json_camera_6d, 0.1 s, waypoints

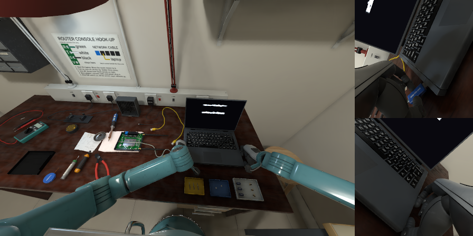R 338 214 610, 0 68 73, 7 -73 68, 10, tips 17 26 107, 17 68 108, 6 35 76. L -9 188 624, -33 59 74, -26 69 -67, 4, tips 19 -32 107, 19 -60 108, 6 -41 64. Base. Head 3 47. Camera 1342, 0 -69 -73
{"right": {"position": [0.338, 0.214, 0.610], "rotation": [-0.998, -0.049, 0.048, 0.069, -0.727, 0.683], "gripper": 0.010, "thumb": [0.017, 0.026, 0.107], "index": [0.017, 0.068, 0.108], "middle": [0.006, 0.035, 0.076]}, "left": {"position": [-0.009, 0.188, 0.624], "rotation": [0.908, 0.413, 0.074, -0.261, 0.693, -0.672], "gripper": 0.004, "thumb": [0.019, -0.032, 0.107], "index": [0.019, -0.060, 0.108], "middle": [0.006, -0.041, 0.064]}, "base": [0.000, 0.000, 0.000], "head": [0.060, 0.815]}

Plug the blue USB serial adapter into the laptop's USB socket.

{"right": {"position": [0.338, 0.215, 0.610], "rotation": [-0.998, -0.043, 0.042, 0.060, -0.728, 0.683], "gripper": 0.011, "thumb": [0.017, 0.027, 0.106], "index": [0.017, 0.068, 0.108], "middle": [0.006, 0.035, 0.075]}, "left": {"position": [-0.007, 0.188, 0.624], "rotation": [0.909, 0.410, 0.077, -0.257, 0.697, -0.669], "gripper": 0.000, "thumb": [0.020, -0.050, 0.097], "index": [0.022, -0.043, 0.097], "middle": [0.005, -0.041, 0.064]}, "base": [0.000, 0.000, 0.000], "head": [0.058, 0.815]}
